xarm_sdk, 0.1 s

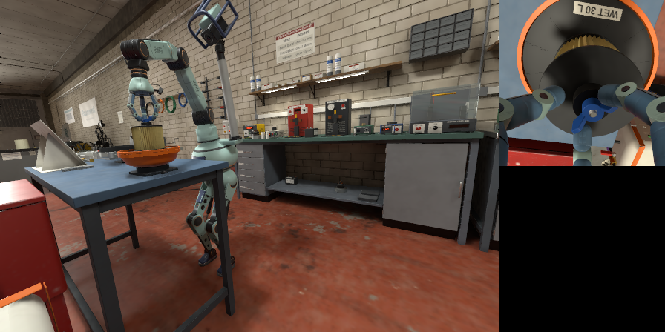R 491 265 1083, 1 1 -100, 36 93 1, 36, tips 0 -26 147, 23 12 146, -23 14 147. Base. Camera 892 1106 1008, -77 -61 -18, -61 79 -7
arm.set_servo_cartesian([490.8, 265.1, 1083.3, 179.5, 0.2, 159.0])
arm.set_gripper_position(217)
arm.move_thumb(0.0, -25.9, 146.7)
arm.move_index(22.8, 12.0, 146.4)
arm.move_middle(-22.9, 13.8, 146.6)
base.move(0.0, 0.0, 0.0)

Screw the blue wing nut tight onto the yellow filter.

arm.set_servo_cartesian([489.5, 265.7, 1083.3, 179.5, 0.2, 153.5])
arm.set_gripper_position(215)
arm.move_thumb(0.0, -25.6, 145.9)
arm.move_index(21.8, 14.0, 146.4)
arm.move_middle(-22.9, 11.8, 146.5)
base.move(-0.1, 0.2, 0.0)
